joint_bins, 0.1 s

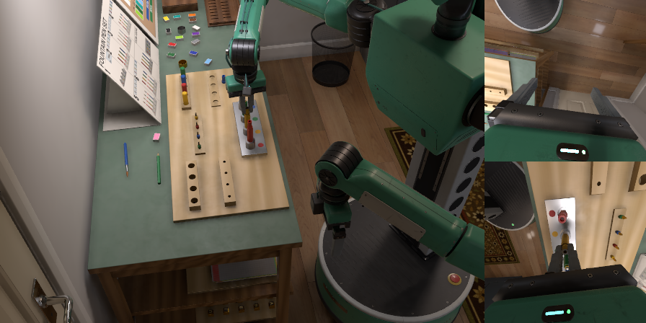R joints 78 80 -83 131 85 -88 160, 404 -369 129, -1 -1 -100, 95 -32 -1, 11. L joints 90 43 -77 111 -85 102 -136, 531 178 244, 0 0 -100, 42 91 0, 110. Torso joints 591. Base. Camera 1037 690 1230, -34 -59 -73, -85 53 -4

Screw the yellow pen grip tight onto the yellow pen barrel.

128 128 128 128 128 128 127 57 128 128 128 128 128 128 128 255 128 128 128 128
